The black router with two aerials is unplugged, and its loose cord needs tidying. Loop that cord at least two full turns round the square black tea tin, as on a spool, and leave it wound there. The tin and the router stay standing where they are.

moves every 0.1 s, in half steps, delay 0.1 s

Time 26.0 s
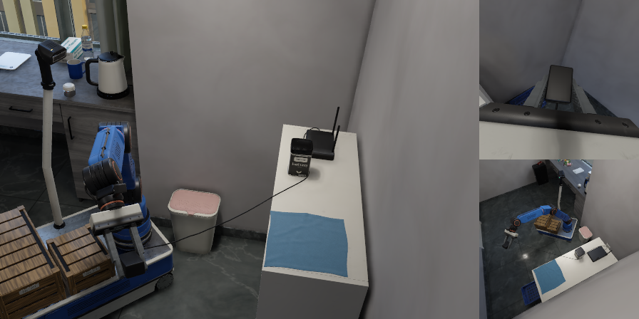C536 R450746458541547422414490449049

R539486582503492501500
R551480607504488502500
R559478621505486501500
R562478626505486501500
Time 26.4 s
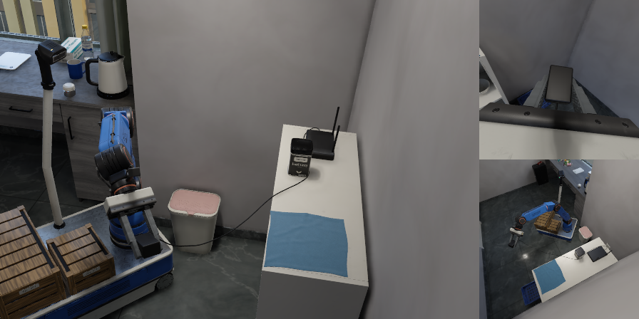C536 R458744474545548425418490444049

R562478628505486501500
R562478628504486502500
R562476628504486502500
R562478626505486501500
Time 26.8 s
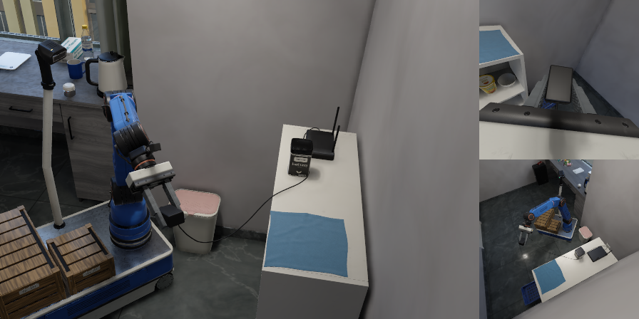C536 R473740503551551431424490436049

R561478627505484501500
R560478629504482502500
R557476631504482502500
R552478632504480502500
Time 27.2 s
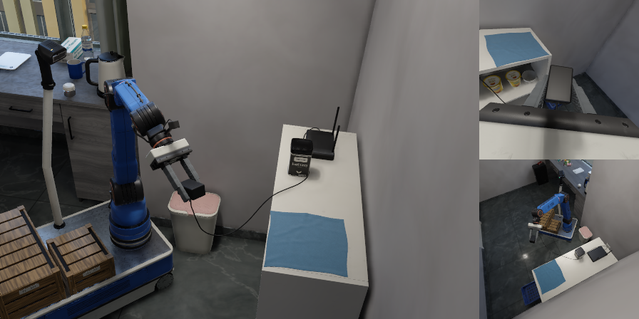C536 R484737526557553437430490429049

R550478633504480502500
R549476634503478501500
R550476636504478502500
R547474635504478502500
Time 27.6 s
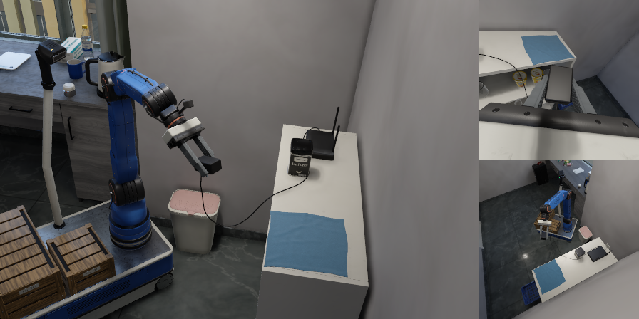C536 R496733556565555447442491419049

R547476635504478502500
R547476635503476501500
R548476637503476501500
R547476635503478501500
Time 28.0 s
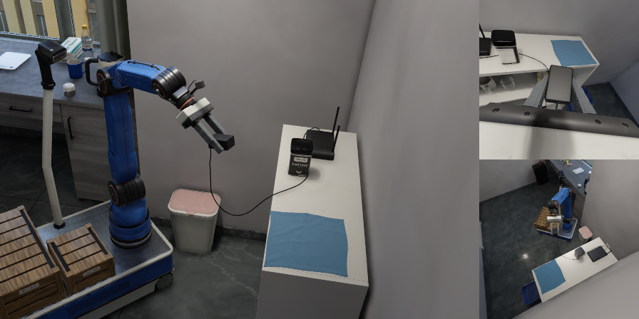C536 R506729583571556457454491412049

R543476637503478501500
R540476639503474501500
R532478641501472502500
R521480643501472502500
